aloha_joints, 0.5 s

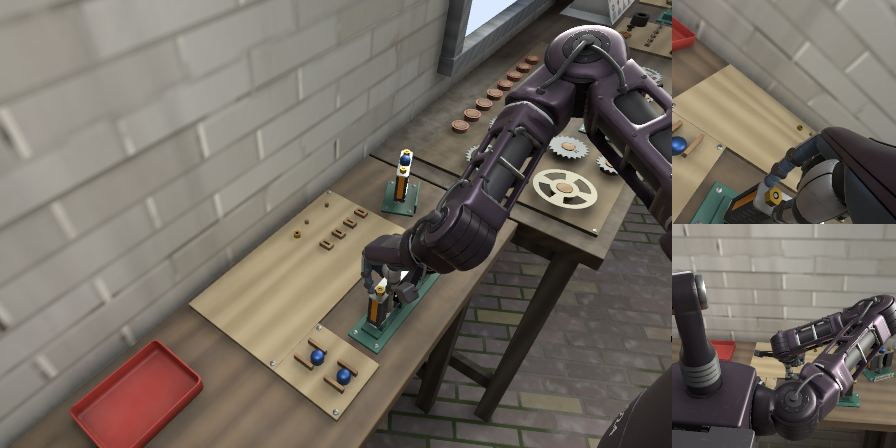R joints 108 39 -125 134 47 -75 114, 437 -110 973, 0 0 -100, 99 -15 0, 1, tips 3 29 105, 23 47 106, 6 38 59, -9 35 52, -18 34 47. Torso joints 695. Base. Camera 223 276 1536, 44 -56 -70, -79 -62 1
[1.887, 0.685, -2.180, 2.334, 0.813, -1.312, 1.990, 0.01, 0.003, 0.029, 0.105, 0.023, 0.047, 0.106, 0.006, 0.038, 0.059, -0.009, 0.035, 0.052, -0.018, 0.034, 0.047, 0.695, 0.000, 0.000, 0.000]

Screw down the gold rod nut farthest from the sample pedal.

[1.886, 0.685, -2.181, 2.333, 0.812, -1.312, 1.989, 0.00, 0.014, 0.037, 0.104, 0.018, 0.037, 0.104, 0.006, 0.038, 0.058, -0.009, 0.035, 0.052, -0.017, 0.034, 0.047, 0.695, 0.000, 0.000, 0.000]
